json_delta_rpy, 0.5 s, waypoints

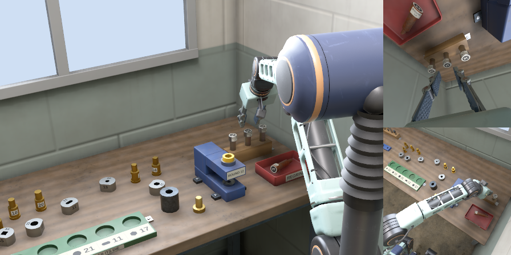R 703 -389 141, 51 -26 -82, 38 92 -6, 40. Base. Camera -434 692 862, 73 -54 -43, -61 -79 -4

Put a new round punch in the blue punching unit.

{"arm": {"position": {"x": 5.0, "y": -0.3, "z": -5.9}, "rotation": {"roll": 2.0, "pitch": -1.7, "yaw": -2.3}}, "base": {"forward": -0.1, "left": 0.0, "turn_left": 0.0}}
